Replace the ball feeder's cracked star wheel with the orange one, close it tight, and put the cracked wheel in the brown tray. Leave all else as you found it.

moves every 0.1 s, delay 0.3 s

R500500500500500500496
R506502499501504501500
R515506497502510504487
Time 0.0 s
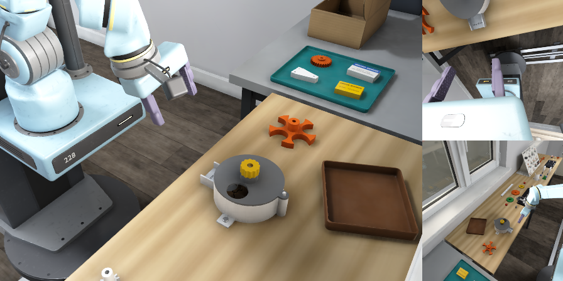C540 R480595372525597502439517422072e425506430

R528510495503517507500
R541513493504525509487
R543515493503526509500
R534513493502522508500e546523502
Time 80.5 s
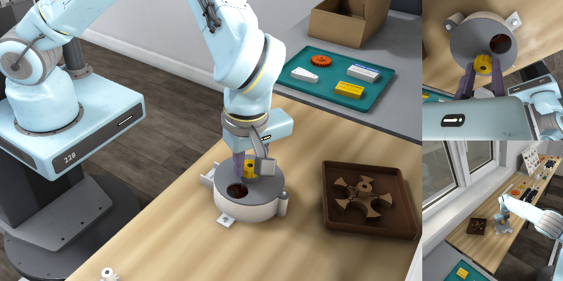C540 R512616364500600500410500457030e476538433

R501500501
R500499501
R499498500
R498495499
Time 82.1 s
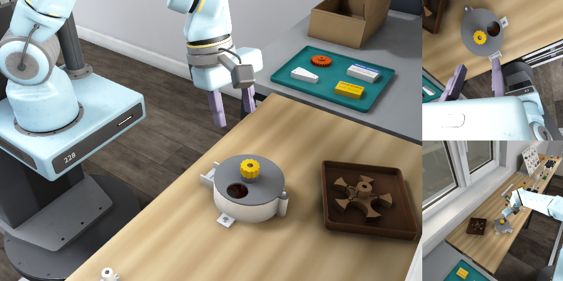C540 R504592368519595476421500438049e456519447

hold
hold
hold
hold
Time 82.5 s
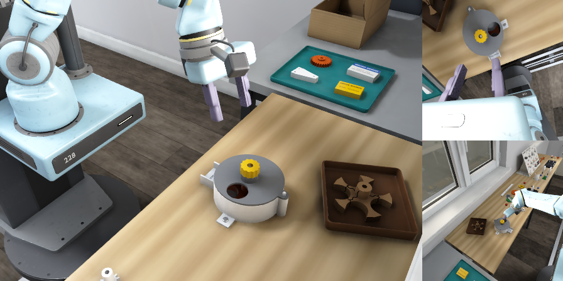C540 R503591369522594474423500436049e452516449

hold
hold
hold
hold
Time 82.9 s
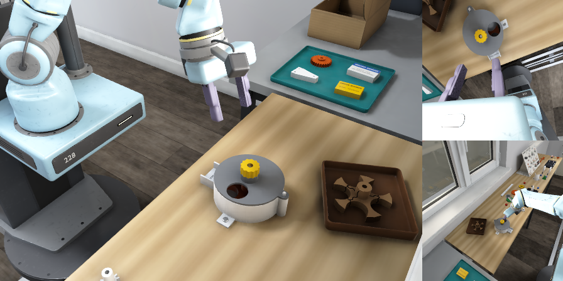C540 R503591369522594474423500436049e452516448

hold
hold
hold
hold
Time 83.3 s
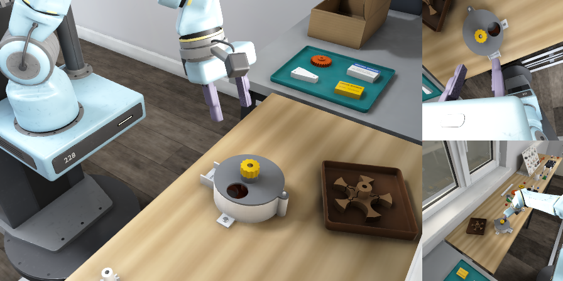C540 R503591369522594474423500436049e452516448

done
